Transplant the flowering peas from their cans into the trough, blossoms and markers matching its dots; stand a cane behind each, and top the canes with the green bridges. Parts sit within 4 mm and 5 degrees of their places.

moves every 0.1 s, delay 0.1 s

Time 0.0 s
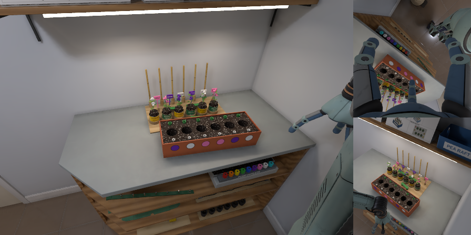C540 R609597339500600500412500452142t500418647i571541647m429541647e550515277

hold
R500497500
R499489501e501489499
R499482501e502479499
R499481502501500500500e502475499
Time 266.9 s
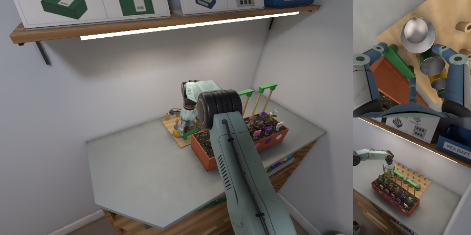C540 R512664422500600500551500586106t500436647i548528648m446533647e526571342

R495468486499501500500
R494461480499502500500
R492457475500503500500
R492456471
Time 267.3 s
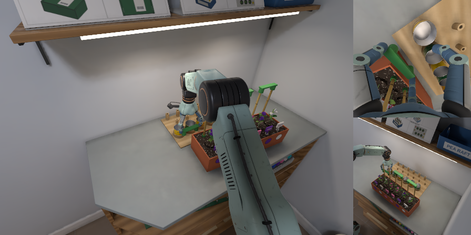C540 R510650415500600499553500585106t500436647i548528648m445533647e526560336

R493458469499502500500
R496460468499502500500
R500460468
R511460473499501500500
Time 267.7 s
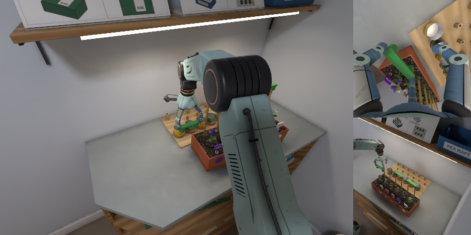C540 R508631401500600500556500583106t500436647i548528648m445533647e526542323

R523460480499502500500
R532462492499502500500
R537465504
R538467513499501499500
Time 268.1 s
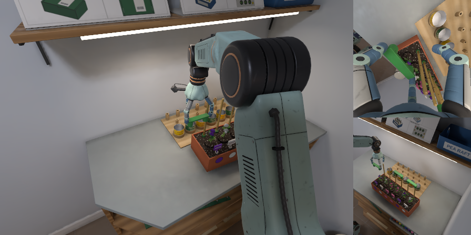C540 R518614395500600500557500582106t500436647i548528648m444532647e530531312

R538468517499502499500
R535471518
R531475517
R524481514
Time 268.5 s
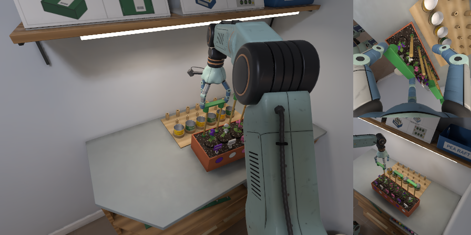C540 R534601402500600499559501581106t500436647i548528648m444532647e537533315

R515488509
R507495504501501500500
hold
R500499500
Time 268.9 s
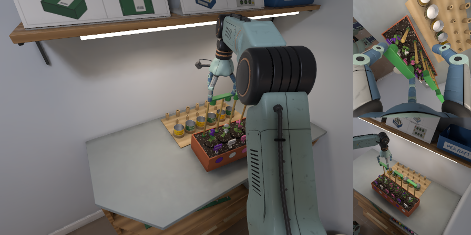C540 R540596406500600499560501580106t500436647i548528648m444532647e540536319

hold
hold
hold
R497501506498500499500
R495502512497500499500
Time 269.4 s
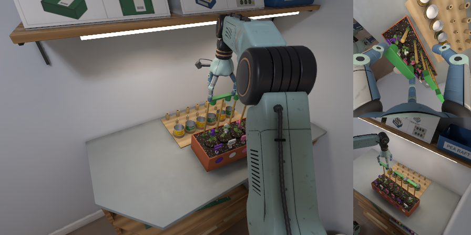C540 R540596406500600500560500580106t500436647i548528648m444532647e540536319

R494503516497500499500
R494502514497500499500
R496504508
R498506504
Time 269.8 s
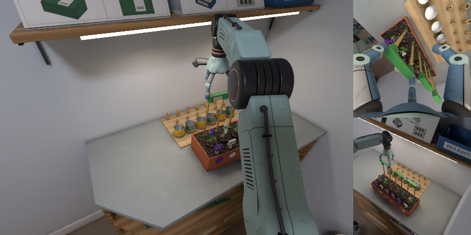C540 R537597411502600495560503580106t500436647i548528648m444532647e539545328

R500507501
R500507500
R500508500
R500509500
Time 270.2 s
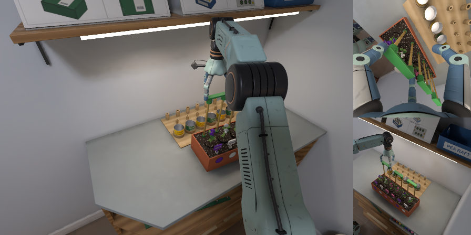C540 R537600412502600495560503580106t500436647i548528648m444532647e538547329

R500510499
R500509499
R500505500
hold
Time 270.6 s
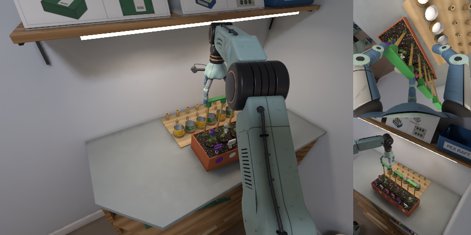C540 R537604412502600495560503580106t500436647i548528648m444532647e538546328

hold
Rt501504501m504494501
Rt500501500m501498500
Rt500499500i501501500m499501500
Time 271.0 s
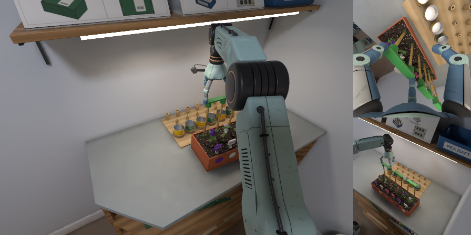C540 R537604412502600495560503580107t500435647i548528648m444533647e538546329

Rt500497500i503502500m497502500
Rt500495500i505503500m496502500
Rt500494500i510506500m493503500
Rt500497500i509505499m497501500
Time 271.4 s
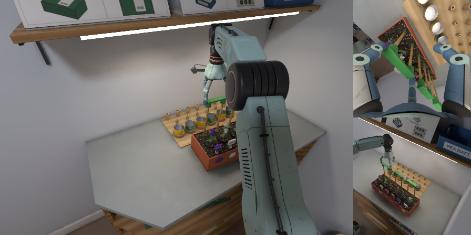C540 R537604412502600495560503580115t500431647i551530648m441535647e538546328

Ri507504499m499500500
Rt500501500m502499500
hold
hold
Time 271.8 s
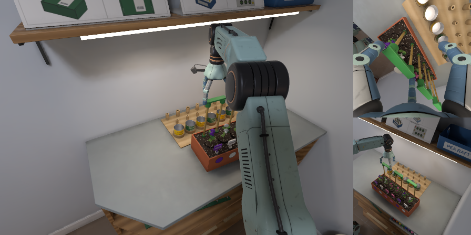C540 R537604412502600495560503580124t500430647i559534647m439535647e538546328

hold
hold
hold
R504496493t500497500i503502500m497502500
R508492486
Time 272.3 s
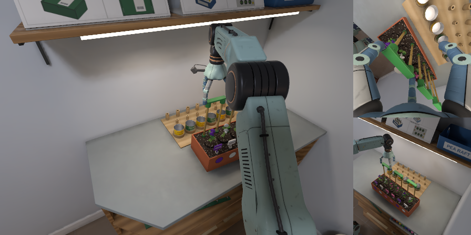C540 R537604412502600495560503580123t500430647i560535647m440535647e538546328

R508488484m498501500
R508487487
R515486487
R524486484
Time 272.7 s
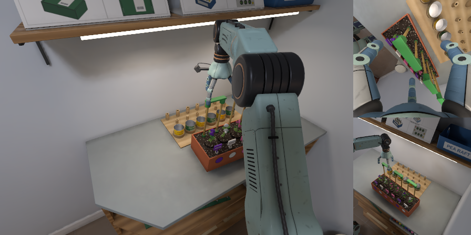C540 R540600406502600495560503580130t500427647i563536647m437537647e540539323

R535492479
R543499475
R547503474
R548506474
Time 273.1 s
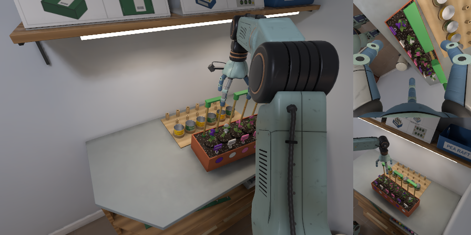C540 R555596398502600495560503580130t500427647i563537647m437537647e545532314

R545508477
R541508480
R531506485
R521505490
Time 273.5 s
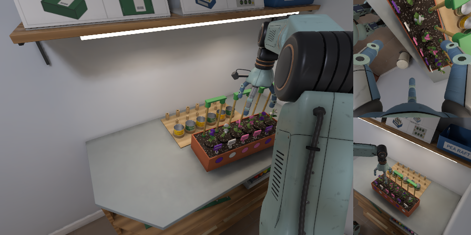C540 R575599388501600495560503580130t500427647i563537647m437537647e551527307

R510502496
hold
hold
hold
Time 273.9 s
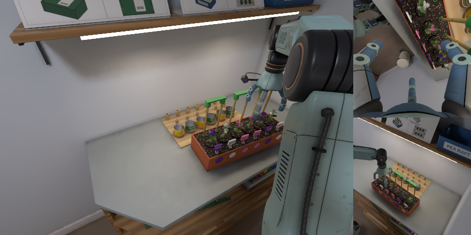C540 R580601385502600495560503580130t500427647i563537647m437537647e553527306

hold
hold
hold
hold
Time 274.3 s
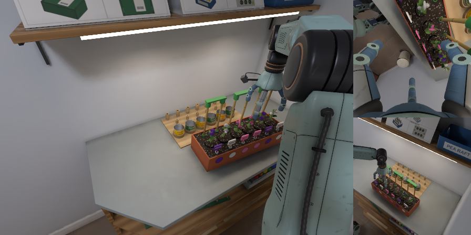C540 R580601385502600495560503580130t500427647i563537647m437537647e553527306

hold
hold
hold
hold
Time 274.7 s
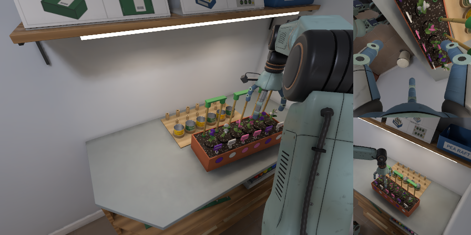C540 R580601385502600495560503580130t500427647i563537647m437537647e553527306

done
